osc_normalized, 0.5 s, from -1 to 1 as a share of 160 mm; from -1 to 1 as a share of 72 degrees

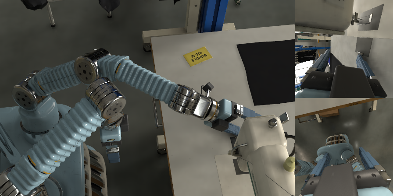R 344 -167 920, 0 0 -100, 0 -100 0, 94. L 737 -116 834, 84 -18 -51, -49 11 -86, 85. Camera 385 -675 1964, 5 52 -85, 99 -11 -1

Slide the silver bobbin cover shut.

[0.000, -0.002, 0.000, 0.000, 0.000, 0.000, -1.00, -0.081, 0.082, 0.131, 0.006, 0.022, -0.001, -0.80]
